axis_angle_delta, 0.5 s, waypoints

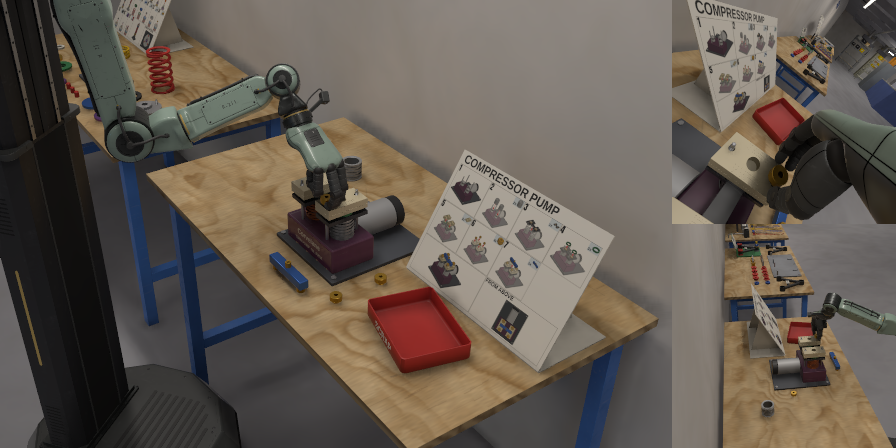R 515 147 190, 0 1 -100, 80 -60 0, 34, tips 19 30 149, 30 83 150, 8 83 150, -13 48 79. Base. Camera 1029 -1315 1103, -27 80 -54, 95 31 -1

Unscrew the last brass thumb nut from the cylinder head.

position: 0.1 0.0 0.1; rotation: -0.02 0.01 -1.00 25.1; gripper: 1.7; thumb: 0.0 0.7 0.0; index: 0.0 -0.9 0.0; middle: 0.0 -0.8 0.0; ring: 0.0 0.0 0.0
base: 0.0 0.0 0.0
